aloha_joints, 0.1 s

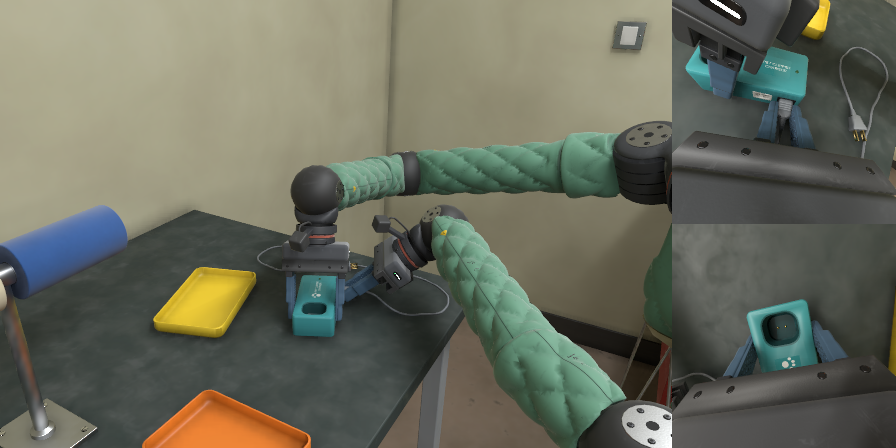R joints 64 58 -56 110 -94 87 -16, 756 -295 24, 14 30 -95, 90 -44 -1, 70. L joints 81 2 -90 107 30 -82 81, 672 -342 22, 71 -35 -62, -44 -90 0, 18. Torso joints 498. Camera 1026 462 556, -34 -84 -41, -93 38 0
[1.409, 0.040, -1.565, 1.867, 0.515, -1.439, 1.413, 0.16, 1.111, 1.005, -0.978, 1.925, -1.646, 1.513, -0.283, 0.64, 0.498]

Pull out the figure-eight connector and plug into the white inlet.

[1.409, 0.048, -1.562, 1.885, 0.526, -1.441, 1.406, 0.00, 1.110, 1.006, -0.978, 1.923, -1.643, 1.513, -0.296, 0.54, 0.498]
